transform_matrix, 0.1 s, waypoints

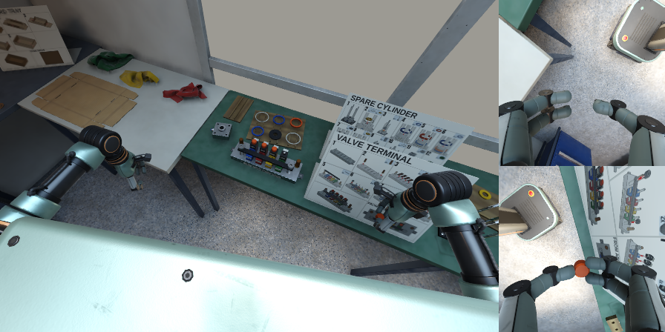R 367 -362 159, 2 0 -100, 89 -46 2, 12, tips 0 -17 130, 12 13 131, -12 12 131. L 384 460 124, 2 1 -100, -92 -38 -2, 27, tips 0 23 129, 12 -21 130, -12 -21 131. Base. Camera 119 12 788, 50 8 -86, 17 -99 0
right matrix: 0.461 0.887 0.022 0.367 0.887 -0.461 -0.003 -0.362 0.007 0.021 -1.000 0.159; gripper: 0.012; thumb: 0.000 -0.017 0.130; index: 0.012 0.013 0.131; middle: -0.012 0.012 0.131
left matrix: 0.382 -0.924 0.022 0.384 -0.924 -0.382 0.009 0.460 0.000 -0.024 -1.000 0.124; gripper: 0.027; thumb: 0.000 0.023 0.129; index: 0.012 -0.021 0.130; middle: -0.012 -0.021 0.131
base: 0.000 0.000 0.000

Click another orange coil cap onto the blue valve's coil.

right matrix: 0.450 0.893 0.022 0.366 0.893 -0.450 -0.004 -0.363 0.007 0.021 -1.000 0.159; gripper: 0.000; thumb: 0.000 -0.012 0.127; index: 0.012 0.007 0.128; middle: -0.012 0.007 0.128
left matrix: 0.376 -0.926 0.020 0.384 -0.926 -0.376 0.008 0.459 0.000 -0.022 -1.000 0.124; gripper: 0.028; index: 0.012 -0.022 0.131
base: -0.017 0.005 0.168
